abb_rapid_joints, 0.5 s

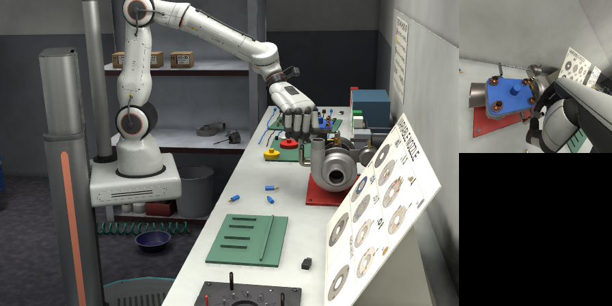R joints 19 1 117 -58 49 64, 542 -266 962, 2 -6 -100, 40 -91 6, 4, tips 24 48 154, 25 83 157, 9 64 89, -14 60 80, -31 59 72. Torso joints 427. Base. Camera 27 -1835 1450, 17 94 -30, 98 -19 -3
MoveAbsJ [18.9,0.8,116.8,-58.4,49.1,63.8], vmax, fine, tool0;
g_MoveTo 4.2;
Set_thumb [24.5,47.9,154.0];
Set_index [25.4,82.9,156.6];
Set_middle [9.4,64.0,88.6];
Set_ring [-14.3,60.3,79.6];
Set_little [-31.1,59.4,72.2];
Set_torso [426.8];
Set_base [0.0,0.0,0.0];

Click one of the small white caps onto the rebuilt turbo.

MoveAbsJ [18.9,2.0,118.5,-60.2,46.7,67.7], vmax, fine, tool0;
g_MoveTo 0.0;
Set_thumb [24.8,54.0,151.9];
Set_index [26.5,76.1,154.0];
Set_ring [-14.6,60.6,79.1];
Set_little [-30.3,58.9,72.4];
